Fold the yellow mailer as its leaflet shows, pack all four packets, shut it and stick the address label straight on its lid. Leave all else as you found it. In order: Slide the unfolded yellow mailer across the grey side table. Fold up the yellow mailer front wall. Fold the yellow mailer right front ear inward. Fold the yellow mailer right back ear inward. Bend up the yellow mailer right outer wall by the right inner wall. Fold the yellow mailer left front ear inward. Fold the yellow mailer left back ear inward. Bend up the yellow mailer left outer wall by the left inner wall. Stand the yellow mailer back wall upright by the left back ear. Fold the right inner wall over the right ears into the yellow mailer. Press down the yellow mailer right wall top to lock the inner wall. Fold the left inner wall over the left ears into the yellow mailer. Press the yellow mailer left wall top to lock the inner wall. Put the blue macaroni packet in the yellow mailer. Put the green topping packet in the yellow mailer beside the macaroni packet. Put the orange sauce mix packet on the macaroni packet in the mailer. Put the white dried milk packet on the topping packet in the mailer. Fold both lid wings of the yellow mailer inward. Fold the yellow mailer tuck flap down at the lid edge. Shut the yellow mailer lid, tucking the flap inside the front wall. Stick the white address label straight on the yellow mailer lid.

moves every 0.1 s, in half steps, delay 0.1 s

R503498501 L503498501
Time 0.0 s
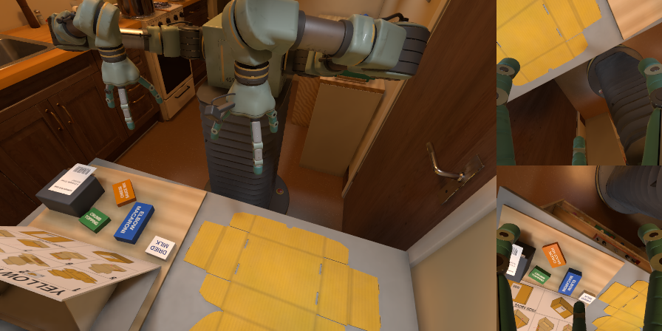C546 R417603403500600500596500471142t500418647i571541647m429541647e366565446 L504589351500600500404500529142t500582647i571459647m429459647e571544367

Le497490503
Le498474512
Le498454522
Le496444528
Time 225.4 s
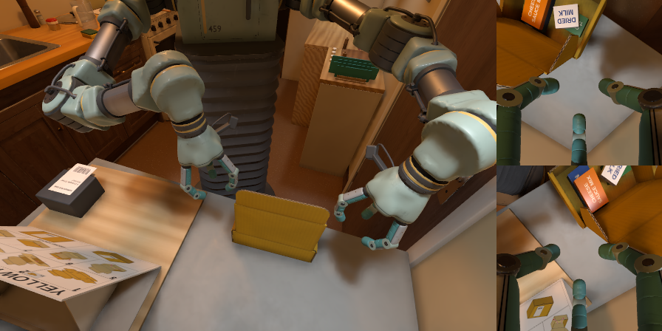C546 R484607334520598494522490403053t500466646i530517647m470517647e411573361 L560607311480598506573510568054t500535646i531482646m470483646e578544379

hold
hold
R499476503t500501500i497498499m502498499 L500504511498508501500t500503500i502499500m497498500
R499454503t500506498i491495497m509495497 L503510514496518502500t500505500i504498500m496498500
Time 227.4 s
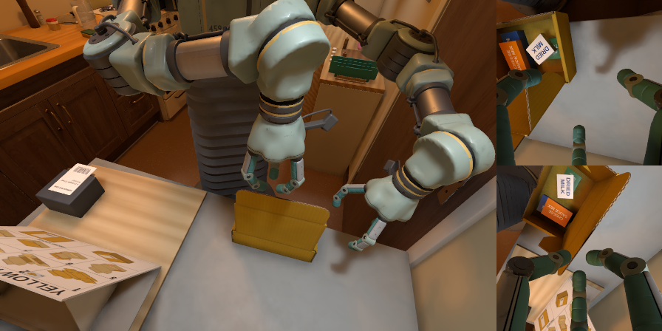C546 R517588320502600499477500403020t500481646i515509646m484509646e450544351 L566621320476597507597523513099t500558647i550472647m450471647e589552386

R519498494t500499501m498501501 L508520519493530505500t500507500i506496500m493496500
R502498499500504500500 L505520517493532505500t500501500i501499500m499500500
L505520517493530505500t500508500i507496500m493496500
L507520517493532503500t500501500i501499500m499500500
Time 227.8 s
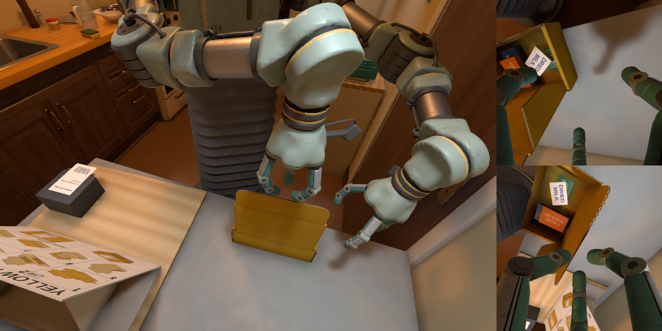C546 R521588318500600500471500404023t500480647i517510647m483510647e460542353 L567624322475597507597525499110t500563647i554469647m446469647e590554387

L509522518493530503500t500508500i507496500m493496500
L508524519493530503500t500501500i501499500m499499500
L501534519495526504500t500507500i506497500m494496500
L492546518495522504500
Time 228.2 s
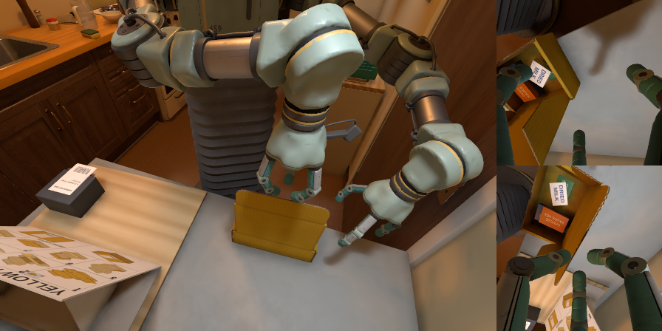C546 R521588318500600500470500404024t500480647i517510647m483510647e461542353 L569628324474596507594527480121t500568647i559466647m441466647e592556389

L479562517
L468576517498508501500
L469566515
L479542511
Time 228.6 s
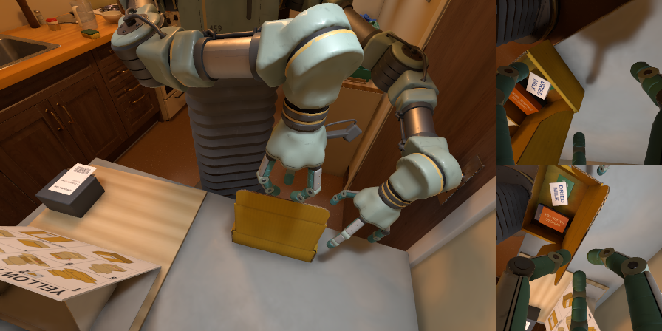C546 R521588318500600500471500404024t500480647i517510647m483510647e460542353 L566638326473596508592528472130t500573647i563464647m437463647e590561390

hold
hold
hold
hold
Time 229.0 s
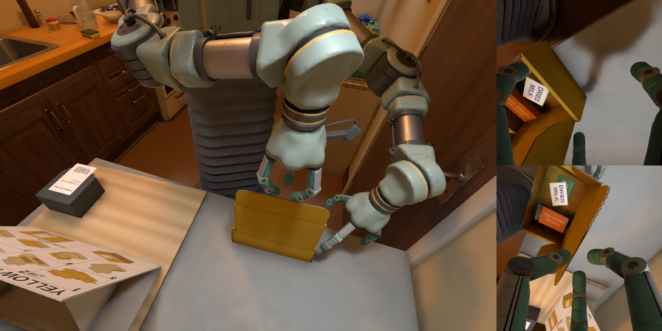C546 R521588318500600500471500404024t500480647i517510647m483510647e461542353 L565642327473596508592528472130t500573647i563464647m437463647e589564390

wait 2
R495498504 L496496502
R493498505
hold
L496494502
hold
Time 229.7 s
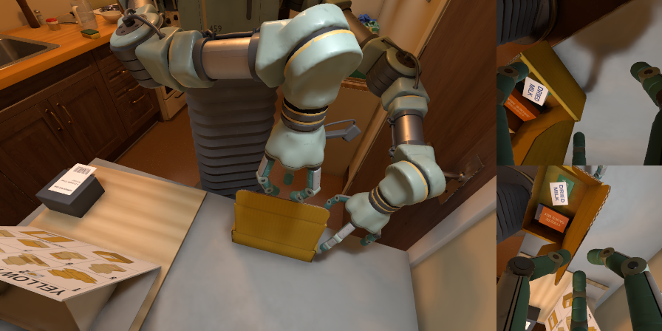C546 R521588318500600500471500404024t500480647i517510647m483510647e460542353 L565642327473596508592528472130t500573647i563464647m437463647e588564390

hold
hold
R493518503500494500500 L487506516500496500500e499518507
R493536503500490500500t500501500i499499500 L480516525500492500500
R492546506500490500500t500504499i495497498m505497498 L478526531500490500500
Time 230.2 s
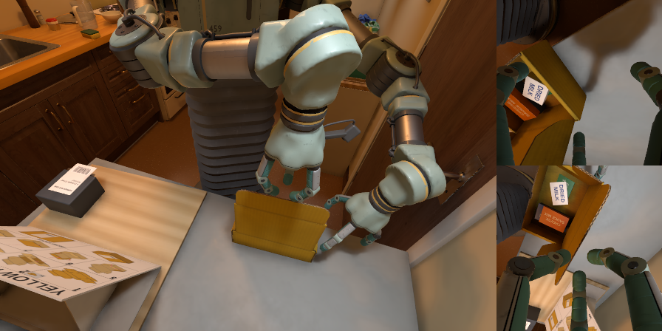C546 R521589318500600500471500404024t500480647i517510647m483510647e460542353 L564642327474596508592528472130t500573647i563464647m437463647e588564390

R494540507t500504500i496498500m503498500 L483530527
R496526506t500504499i495497498m505497498 L488532518
R496514506t500510495i487493493m512493493 L492532512
Rt500502499i498499499m502499499 L494524507
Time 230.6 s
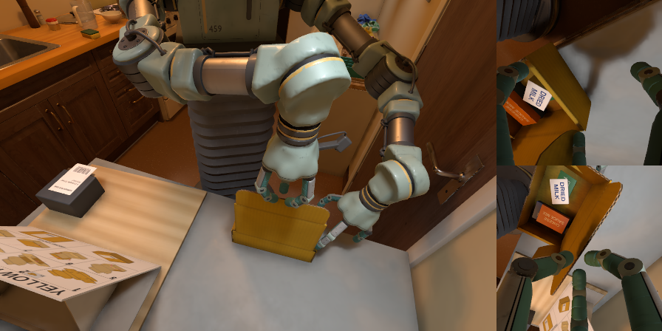C546 R520595319500600500475500403015t500484646i513508646m486508646e459547354 L562646330473596507593528476130t500573647i563464647m437464647e590569393

Rt500505498i494497497m506497498
Rt500496502i504502503m496503503
Rt500502500i497498499m503498499 Lm501500500
Rt500497502i504502502m497502502
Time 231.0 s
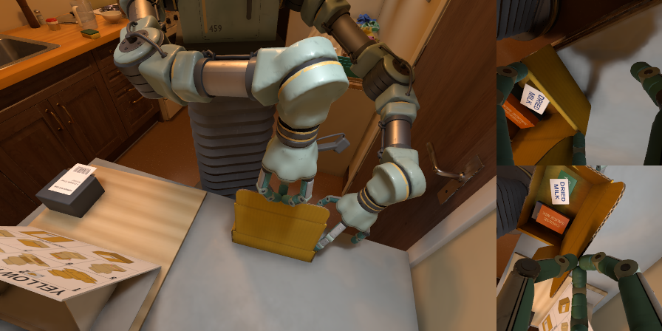C546 R520596319500600500475500403003t500489644i507504643m492505643e459548354 L562648330472596506593529477131t500573647i563463647m436463647e590570393

R499498503t500504498i495497497m505497497
Rt500499502i503502503m497501503 Lm501501500
Rt500502499i498499499m502499499
Rt500507497i491495495m508495495
Rt500499500i500500501m500500501
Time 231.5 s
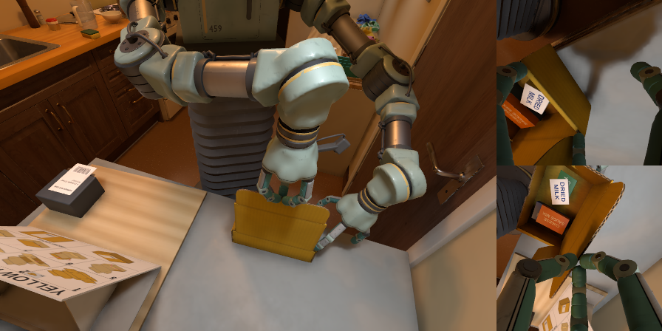C546 R520596319500600500475500403003t500489645i507504644m492504644e459548354 L562648330472596506593529477131t500573647i564463646m436463646e589570393

R497496503t500503499i496498498m504498498 Lm501501501
R498496505t500500503i500501503m499501503
R499496507t500501502i499500502m501500502
R497496510498498501500t500502502
R500498522488498503500t500499500i497498500m503498500
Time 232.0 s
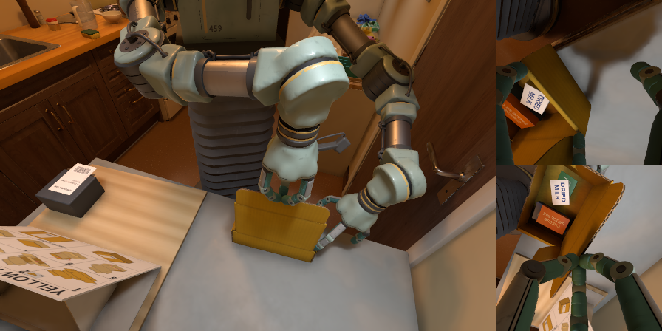C546 R520596319500600500475500403001t500491646i507504646m492504646e459547354 L562648330472596506593529477131t500573647i564463646m436463646e589570393

R504500535478500505500t500501500i498498500
R508504546469500508500t500506497i493496496m507496496 Lm501502502
R509506553464500508500 Li499502501
R510508552459500510500t500507497i493496495m507497496e499510503
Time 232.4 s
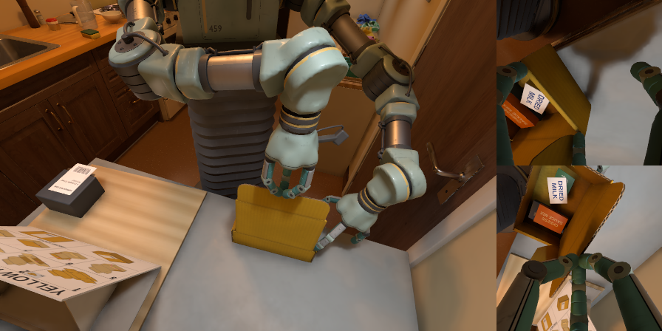C546 R521596324497599489476489404000t500492646i506503647m493503646e457548353 L562648330472596506593529477131t500573647i564463646m436463647e589570393

R510512550455500512500i493496496e510508504
R507518545449500512500m507496496e520510507
R507524538449500512500t500505498e525510509 Lm502501500
R505532533451500512500e526516511 Li499501500m503501500
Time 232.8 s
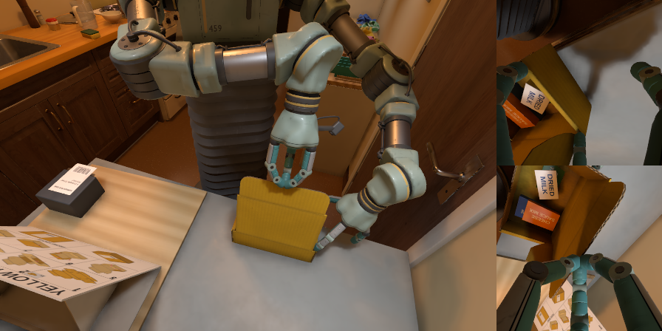C546 R523597330492594466477465409000t500494646i506504646m494504646e457548353 L562648330472596506593529477131t500573647i563464647m436464647e589570393

R502542527457500511500
R500554522469500508500
R501564517481502508500 Lm504500501
R498570512 Lm505500501
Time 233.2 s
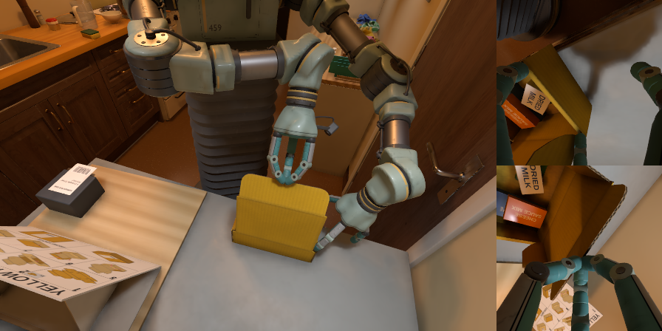C546 R524599334488584447480446419000t500496645i505506646m494506646e462548355 L561648331472596507593529477131t500573647i563464646m435464646e588570393

R497562508t500503498i492493495m508493495 Lm505500501
R496556506t500504498i491493495m509493495 Lm505500501
R494554502i492493495m508494495 Li498501501
R495554498502500499500t500506497i491493494m509494494 Lm505501502
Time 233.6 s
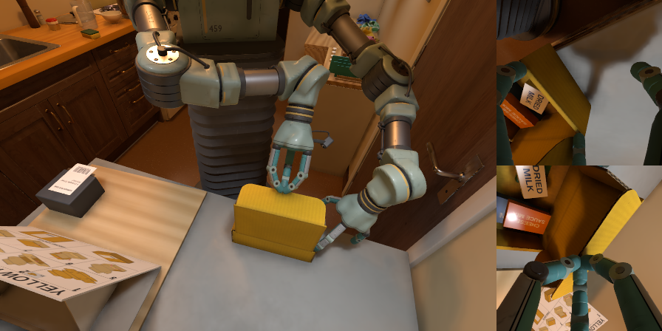C546 R524610335486582444480443421000t500494646i505505647m494505646e463554356 L562649330472596507593529477132t500573647i564463646m436463646e589570393

R494552490504500498500i490492493m510493493
R491550484506500498500t500508496i489492493m511493493 Li498501502
R490544480506500498500t500509495i488492492m512492492
R491532484i487491491m513492491 Li497502502
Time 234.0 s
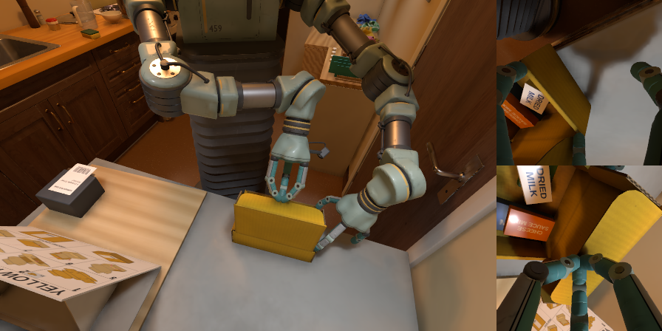C546 R524617334486583446480444420000t500494646i505504646m494504646e463560358 L562648330472596507593529477132t500573647i564463646m436463647e589570393

R494518492504500498500m514492491 Lm506502501
R497498508506500498500t500506497i491493494m510494494 Li497502501
R501480523508500499500t500499499i499498498m502499498
R504466531514500497500t500493500i506502500m495503500
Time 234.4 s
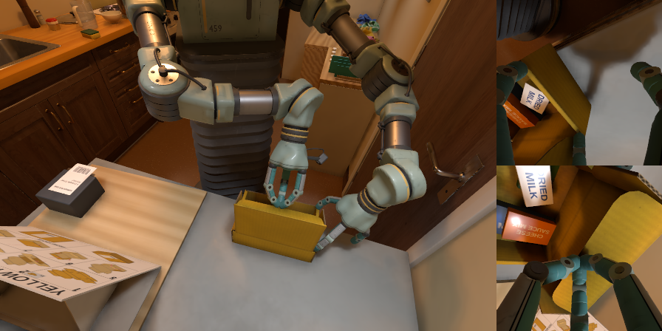C546 R524620333487584447479446419000t500494646i505504646m494504646e461563358 L562648330472596507593529477132t500573647i564464647m436463646e589570393

R506458530516500496500t500495501i505502501m496502501
R503454523519500494500t500492501i508504501m493504501e499478492
R502452514524500495500t500495501i507504501m494503501
R499450509526500494500t500493500i510505500m490505500 Li496501501
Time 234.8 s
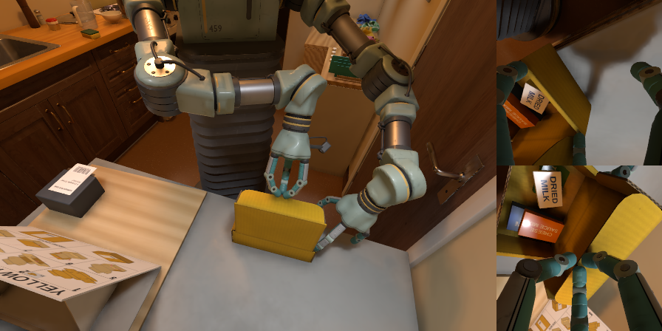C546 R525614337489588454478453414011t500486647i511507646m489507646e461559357 L562648330472596507593529477132t500573647i564464647m436463646e589570393

R497448503529500492500t500497500 Li496501500m507502502
R497446497529500492500t500494500i508504500m490505500
R494446492531500492500i504502501m495503501
R491450482531500492500t500493500i504502501m497502501
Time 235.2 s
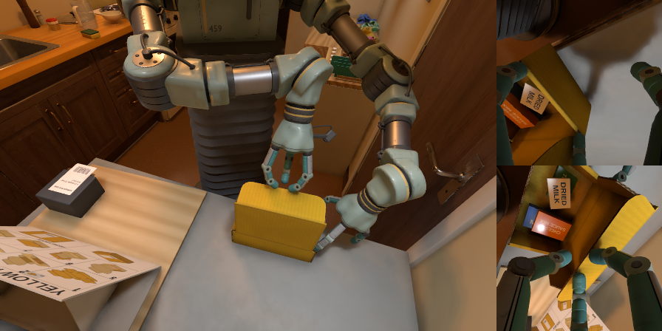C546 R525607338492594468477467408029t500480647i520512646m479512646e459555355 L562648330472596507593529477132t500573647i564463646m436463646e589570393

R483456470531500492500t500495500m498501500
R475468454531500492500t500494500i504502500m497502500 Li496501502
R468476444531500492500
R468486437531500492500t500495500i505503500m496502500 Lm508502502
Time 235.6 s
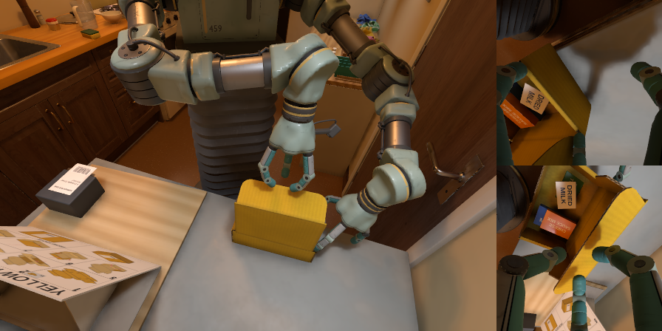C546 R523602335495598482476481405037t500474647i523513647m477513647e456551353 L562648330472596506593529477132t500573647i564463646m436463646e589570393

R468494437531500492500i503502500e496506502 Li495502502
R472502449t500495500i505503500m495503500e506514504
R477508460t500497500i503502500m497502500
R485514474506500498500t500494500i505503500m495503500
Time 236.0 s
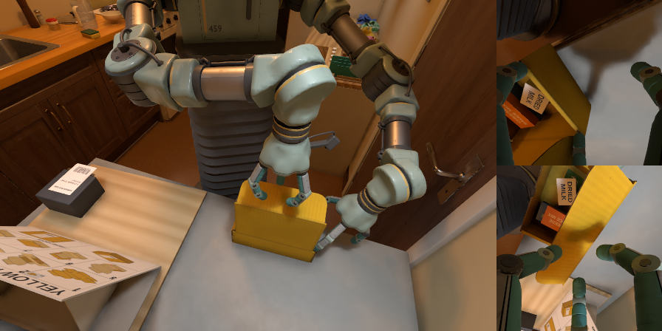C546 R519601326499600498476498403047t500468647i528516647m473516647e455551353 L562648330472596507593529477132t500573647i564463647m436463646e589570393

R488516481
R494512490
Lm508502503
hold
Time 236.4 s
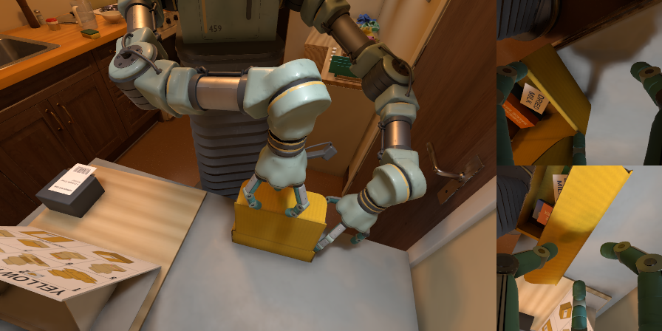C546 R518603322500600500476500403058t500463647i532518647m468518647e455553354 L562648330472596507593529477131t500573647i564463647m436463646e589570393

Lm509502502
hold
Li495502501
Li494502501
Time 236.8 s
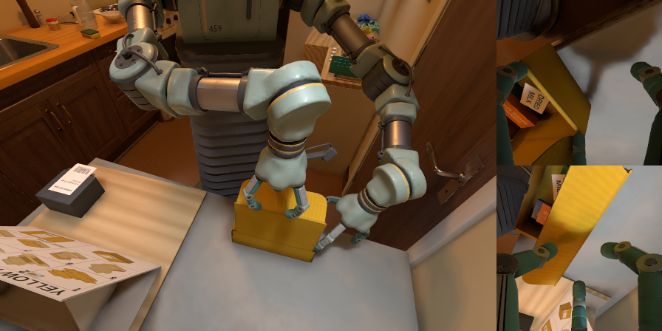C546 R518604321500600500476500403059t500462647i532519647m468519647e455553354 L562648330472596507593529477131t500573647i564463647m436463647e589570393

hold
R499506507t500498500i502501500m498501500
R502518514 Lm509503502
R504532526t500497500i503502500m497502500
R506536536
R507538543t500497500i503502500m497502500
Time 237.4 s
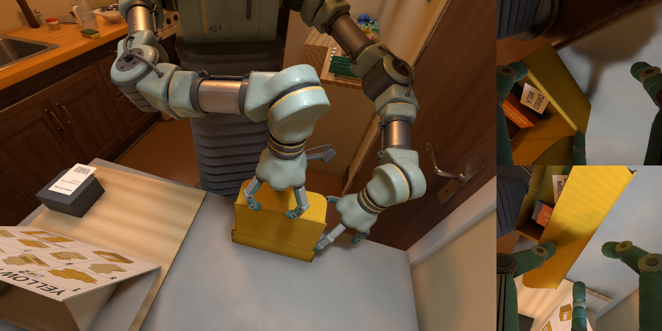C546 R518605322500600500476500403062t500461647i534519647m466519647e455555354 L562648330472596506593529477131t500573647i564463646m436463647e589570393

R508536546t500497500
R508538546t500496500i502501500m498501500
R508538546t500496500 Lm510502502
R509540544t500496500i502501500m498501500
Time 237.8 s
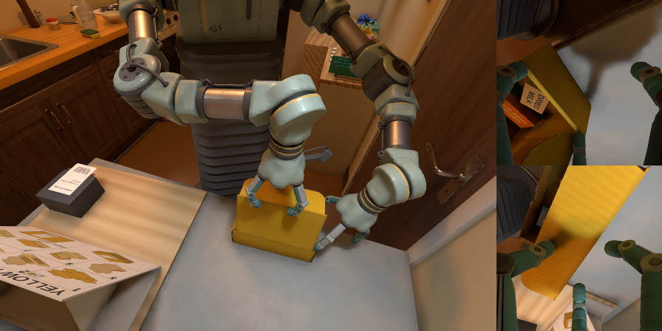C546 R520611328500600500476500403068t500458647i537521647m464521647e454559355 L562648330472596506593529477131t500573647i564463646m436464647e589570393

R509542544t500496500 Li493502502
R509542544496500502500
R509544544492500501500
R508544542484500504500
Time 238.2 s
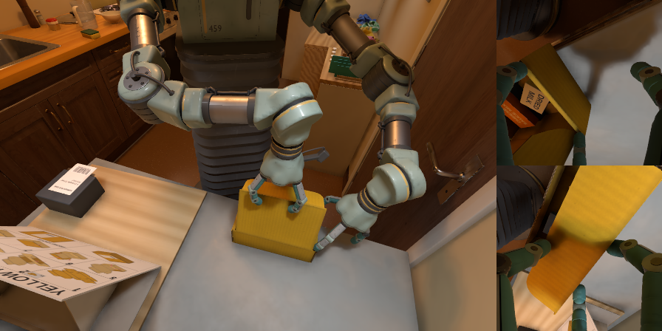C546 R521618335500600500476500403074t500454646i538522647m462522647e454564356 L562648330472596506593529477131t500573647i564463646m436464647e589570393

R508546542478500505500m499500500
R508548540473500507500t500501500i501500499
R506550536464500508500t500501500i499499499m501499500e516544524
R502554527463500509500t500505500i494496499m506496499e519544525 Lm511502502
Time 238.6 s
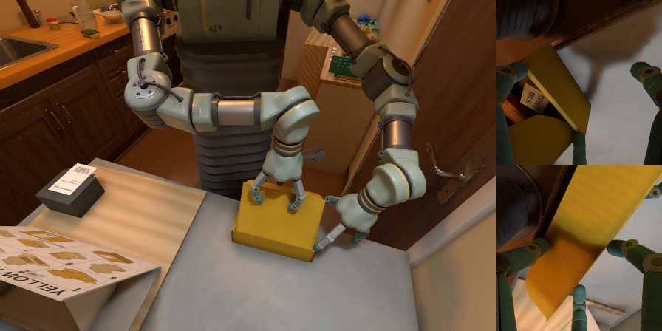C546 R523625341498600491476491403076t500452646i539523647m461523647e455568358 L562648330472596506593529477131t500573647i564463646m436464647e589570393

R501556517466500507500t500507499i492494499m508494499
R499554509469500508500
R499548509469500508500t500507499i494495499m506495499
R502542514473500507500t500508499i495496499m505496499
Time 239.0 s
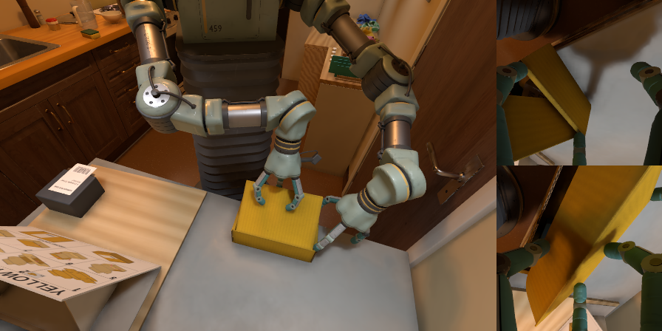C546 R524633344494596473477472407068t500453646i534521646m466521646e457574362 L562648330472596506593529477131t500573647i563463646m436463647e589570393

R502534521478500505500t500507500i498497500m503497500
R503528523492500501500t500505500i500498501m501498501 Li493503503
R501524519509500496500t500503500i501499501m499499501
R500522515526500494500t500502500i502499501
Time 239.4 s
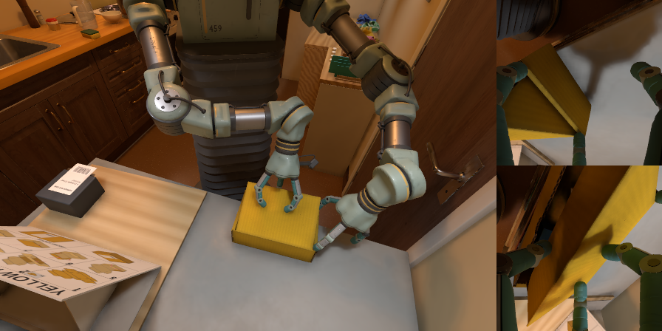C546 R524638346491592461478460411064t500456647i532521646m468521646e460578365 L562648330472596507593529477131t500573647i564463647m436463647e589570393

R499520509539500490500t500501500m498498500 Lm511503502
R498518505545502488500i503498500 Li493503502
R497514503547500487500m498498500
R498510505543500489500m498498500 Li493502501
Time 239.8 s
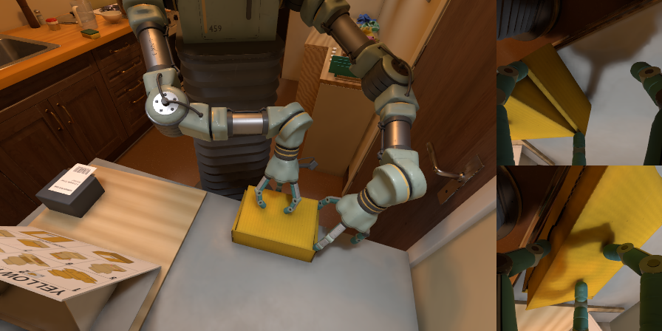C546 R525642348494597476477475406066t500455647i533522646m468522646e458580365 L561648330472596507593529477131t500573647i564464647m437463647e589570393

R500508511539500489500t500502500i501498500
R502508516533500491500t500500499i504501500m495501500 Li492502501
R504512524525500492500t500499500i506502501m494502501
R505514528519500494500m494501500
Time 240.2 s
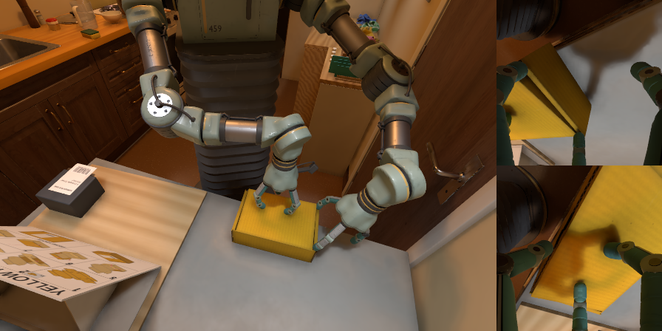C546 R525643349499600496476496403067t500457647i535521646m466522646e456580365 L561648330472596507593529477131t500573647i564464647m437463647e589570393

R504518531514500497500i505501501m494500501
R504516526510500498500i504500500
Ri503498500
hold
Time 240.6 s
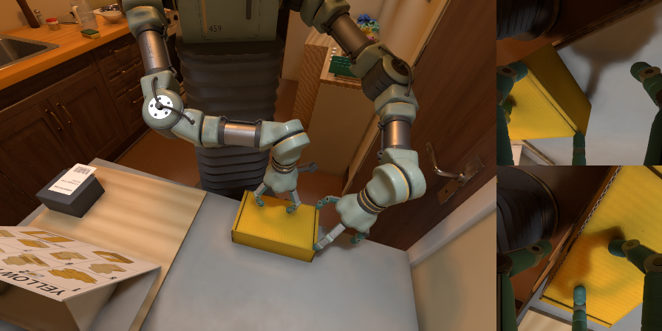C546 R526645353501600505476505403076t500455647i540524647m460524647e456582366 L561648330472596507593529477131t500573647i564463646m437463646e589570393

Rm499497500
Rm500495500
Ri500497500 Li492502502
Rm501495501 Lm511504502
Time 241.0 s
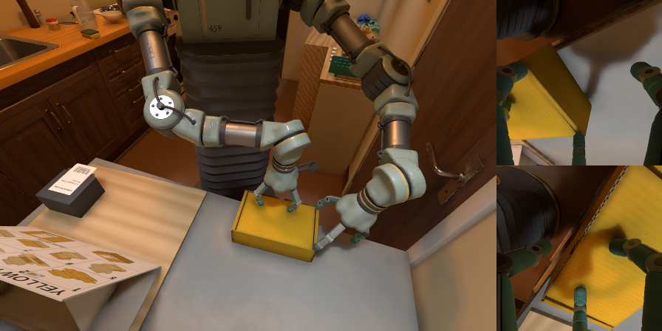C546 R526646354501600505476505403078t500455647i541524646m459525646e457582366 L561648330472596507593529477131t500573647i564463646m437463646e589570393

R496492506i499497501m501495501 L498496505
R496470506m502495501 L498472505
R498448505i498497501 L498450505i492502502
R498426501i498499500m502500500 L498428505
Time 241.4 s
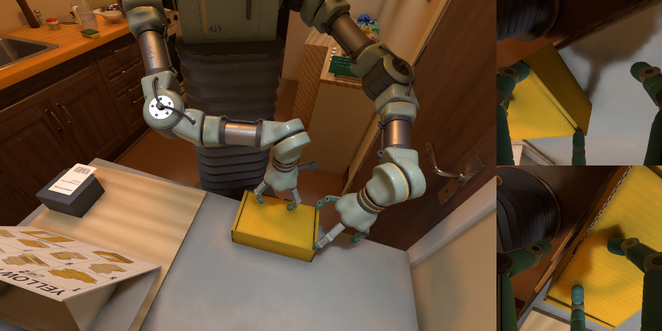C546 R526644355501600506476506403074t500455647i540521647m460520647e457582366 L561647331472596507593529477124t500573647i559464648m443465648e589570393

R496414502i499501500m501503500 L497412503i503499500m495499500
R496404502 L497404503i506499499m491497499
R496414502 L497414503i506499498m491497498
R496440502 L497440503
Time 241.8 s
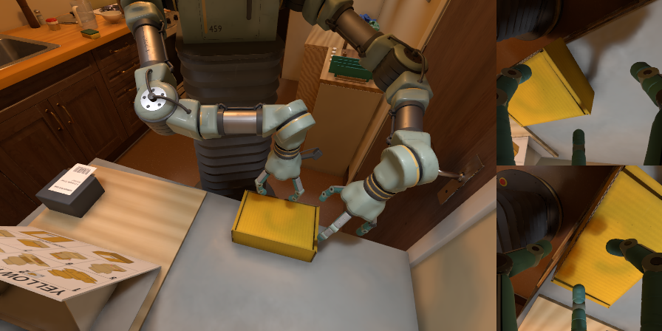C546 R526632355502600506476506403073t500455647i539522647m461522647e455575362 L561635331473596507593528476126t500573647i560464648m440465648e594564394

R496468502 Li502499499
hold
hold
hold
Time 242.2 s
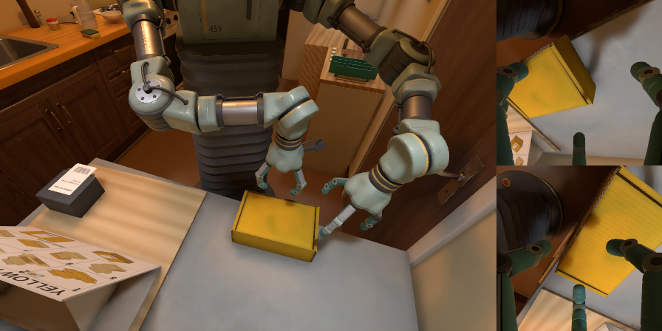C546 R526627355501600506476507403073t500455647i539522647m461522647e455570359 L561630331473596507593528476130t500573647i563464647m437463646e596560394

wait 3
R500496500
hold
hold
R499498503
hold
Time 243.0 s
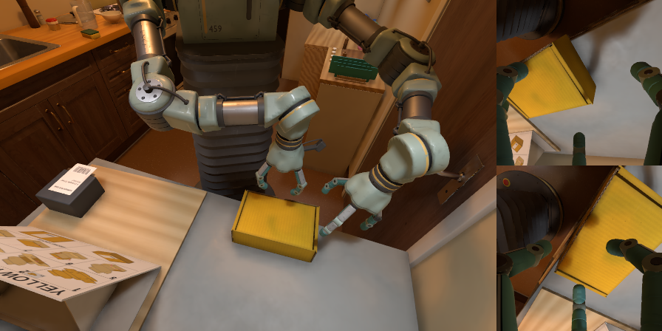C546 R526627354501600506476507403073t500455647i539522647m461522647e455570359 L561630331473596507593528476130t500573647i563464647m437463646e596560394

hold
B499502497
B495507486
L499496503 B489515470
B483524454
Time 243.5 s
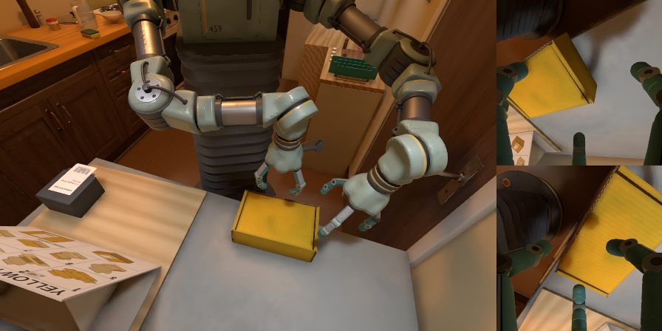C546 R525627354502600507474507404073t500455647i539522647m461522647e455570360 L559630330473596508593528474130t500573647i563464647m437463646e596560393

B479532442
B476537432
B474541425
B473542422
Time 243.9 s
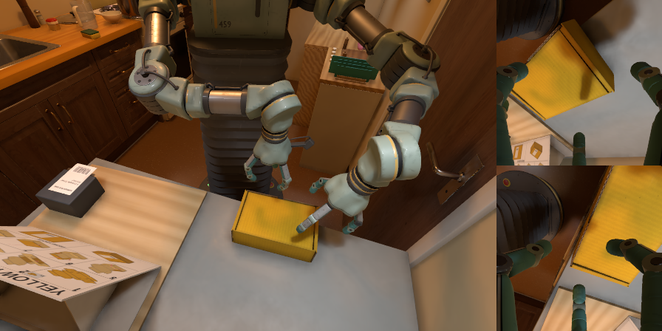C546 R518626360503600506458506410073t500455647i539522647m461522647e450570375 L548629330475596512587528459130t500573647i563464647m437463646e595560387

B473542423
B475538428
B478534437
B482527449
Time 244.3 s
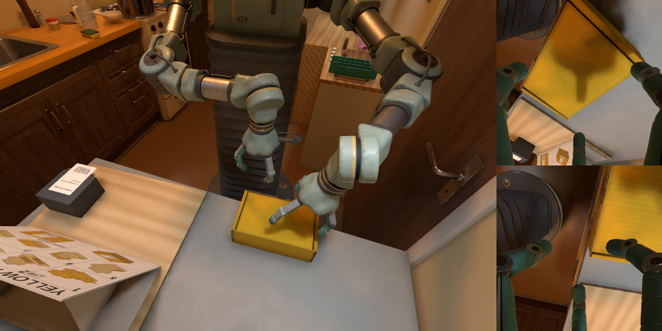C546 R512627368504600505440506420073t500455647i539522647m461522647e448570398 L535630332478596517576528442130t500573647i563464647m437463646e591560378

B487519463
B493510479
hold
hold
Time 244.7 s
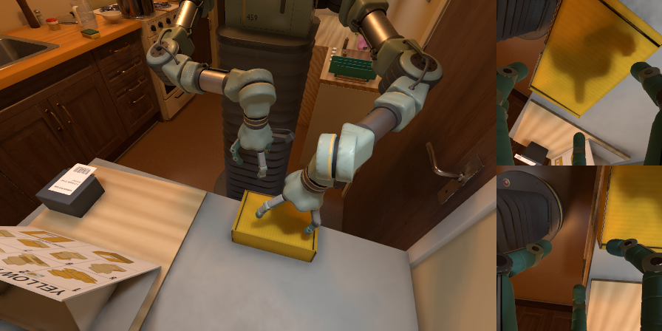C546 R509627372504600505433506426073t500455647i539522647m461522647e448570409 L529630334479596519571528435130t500573647i563464647m437463646e588560373

hold
hold
R504494505500500500500
hold
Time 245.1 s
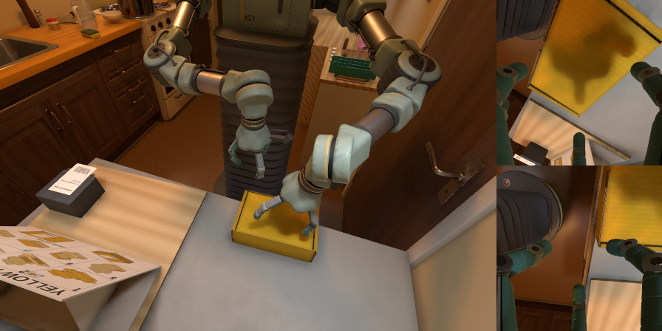C546 R508627371504600505433507426073t500455647i539522647m461522647e448570409 L528630334480596519571528435130t500573647i563464647m437463646e588560373

hold
hold
hold
R461500510495496504500t500501500i498500500m501499500
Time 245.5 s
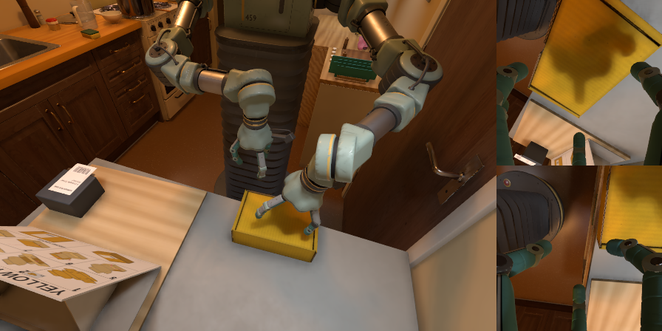C546 R509627371504600505433507426073t500455647i539522647m461522647e449570409 L528630334479596519571528435130t500573647i563464647m437463646e589560373

R424502516489492509500t500505500i494497499m506497499
R384504524482488514500t500503500i497499500m503499500
R364504527481486516500t500505499i494497499m506497499e389510545 L500496504
R352506530479484517500t500501500i499500500m501500500
